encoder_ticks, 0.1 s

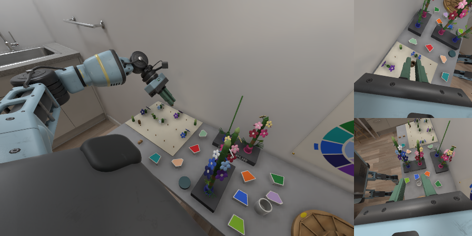R joints 114 43 -60 105 -62 80 -31, 463 -91 329, -8 67 -74, 99 12 0, 42. L joints 98 79 -70 89 -56 68 -64, 519 427 171, 28 -62 -73, -91 -41 0, 13. Torso joints 397. Base. Head 44 42. Camera 177 58 522, 53 52 -67, 70 -71 0
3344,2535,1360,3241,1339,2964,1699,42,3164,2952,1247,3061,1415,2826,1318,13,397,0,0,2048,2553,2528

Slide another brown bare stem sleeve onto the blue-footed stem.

3343,2535,1360,3242,1339,2963,1698,42,3235,2905,1220,3089,1380,2820,1413,0,398,0,0,2048,2553,2528
